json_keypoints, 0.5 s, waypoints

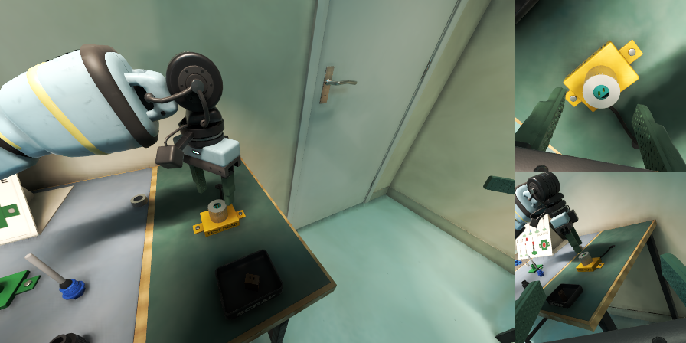R 401 -336 187, 57 82 -7, 80 -57 -19, 110. L 546 71 96, 3 0 -100, 53 85 1, 64. Base. Camera 267 -4 333, 83 -4 -56, -5 -100 0
{"right": {"points": [332.7, -434.1, 195.5, 348.9, -298.6, 199.5, 452.9, -372.7, 175.0]}, "left": {"points": [542.7, 71.6, 215.5, 567.8, 107.0, 96.1, 523.6, 35.7, 95.1]}, "base": [0.0, 0.0, 0.000]}

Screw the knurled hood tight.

{"right": {"points": [332.6, -433.7, 195.1, 348.8, -298.3, 199.1, 452.8, -372.4, 174.5]}, "left": {"points": [493.4, 93.1, 274.7, 538.2, 127.3, 156.0, 540.2, 21.8, 174.7]}, "base": [-0.1, -0.1, 0.000]}
